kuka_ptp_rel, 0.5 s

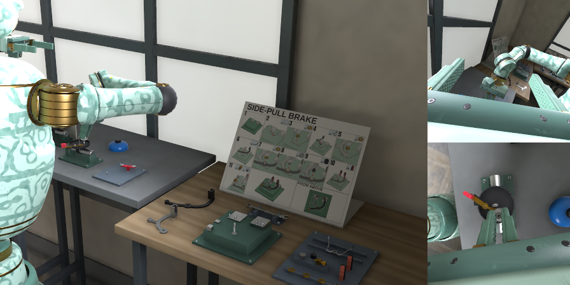R joints 90 34 -89 110 -115 78 -34, 445 -37 941, 1 38 -92, 100 -5 -1, 11. L joints 56 52 -24 120 -75 57 -39, 452 118 1223, 20 -98 -7, -97 -20 12, 110. Torso joints 306. Base. Camera -1049 -1130 1647, 86 35 -37, 39 -92 2

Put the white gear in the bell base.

R: PTP_REL {A1 -0.75, A2 -0.07, A3 -0.38, A4 -0.25, A5 -0.55, A6 -0.68, A7 0.08}
R: GRIP(0.0)
